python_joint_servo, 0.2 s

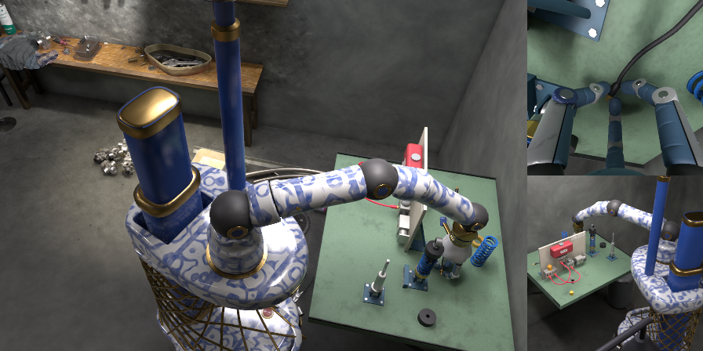R joints -49 75 -13 53 11 55 23, 513 408 675, 2 -5 -100, 96 26 1, 17, tips 0 -16 146, 15 8 146, -14 8 146. Torso joints 475. Base. Camera 485 -452 1923, -38 51 -77, 80 60 0
arm.servo_j([-0.850, 1.307, -0.220, 0.918, 0.198, 0.953, 0.407])
arm.gripper.move(0.017)
arm.move_thumb(0.000, -0.016, 0.146)
arm.move_index(0.015, 0.008, 0.146)
arm.move_middle(-0.014, 0.008, 0.146)
torso.move(0.475)
base.move(0.000, 0.000, 0.000)

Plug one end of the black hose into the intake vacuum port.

arm.servo_j([-0.851, 1.312, -0.222, 0.912, 0.196, 0.957, 0.409])
arm.gripper.move(0.011)
arm.move_index(0.012, 0.007, 0.146)
arm.move_middle(-0.010, 0.006, 0.146)
